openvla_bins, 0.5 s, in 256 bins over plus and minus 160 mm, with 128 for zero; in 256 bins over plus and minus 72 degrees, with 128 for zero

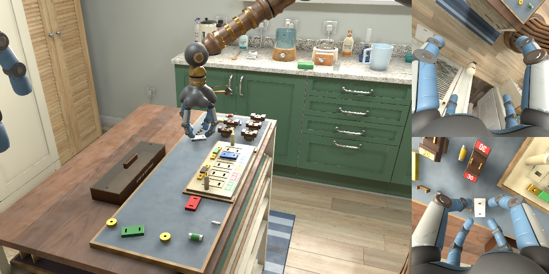R -25 -26 1354, 2 88 47, -60 38 -70, 58, tips 0 -39 179, 38 0 179, 0 39 179, -38 0 179. L -293 -24 387, 2 89 46, 48 -41 77, 195, tips 0 110 179, 110 0 179, 0 -110 179, -110 0 179. Base. Camera 664, -2 -89 -46

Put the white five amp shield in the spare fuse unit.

126 133 131 128 127 128 75 128 128 128 128 128 128 128 128 128 128 128 128 128 128 128 128 128 128 255 128 128 128 128 128 128 128 128 128 128 128 128 128 128 128
